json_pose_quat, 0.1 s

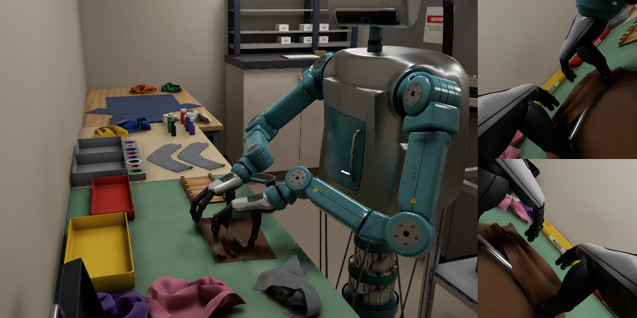R 489 -59 33, 33 8 -94, 91 23 34, 80, tips 15 0 124, 21 94 126, 4 94 125. L 457 58 35, 33 -9 -94, -91 25 -34, 80, tips 15 1 125, 21 -94 126, 4 -95 125. Base. Camera 749 1102 589, -27 -91 -31, -96 28 0
{"right": {"position": [0.489, -0.059, 0.033], "rotation": [0.108, 0.604, 0.778, 0.135], "gripper": 0.080, "thumb": [0.015, 0.000, 0.124], "index": [0.021, 0.094, 0.126], "middle": [0.004, 0.094, 0.125]}, "left": {"position": [0.457, 0.058, 0.035], "rotation": [0.105, -0.598, 0.783, -0.138], "gripper": 0.080, "thumb": [0.015, 0.001, 0.125], "index": [0.021, -0.094, 0.126], "middle": [0.004, -0.095, 0.125]}, "base": [0.000, 0.000, 0.000]}

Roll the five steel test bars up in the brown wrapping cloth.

{"right": {"gripper": 0.079}, "left": {"position": [0.456, 0.058, 0.030]}}
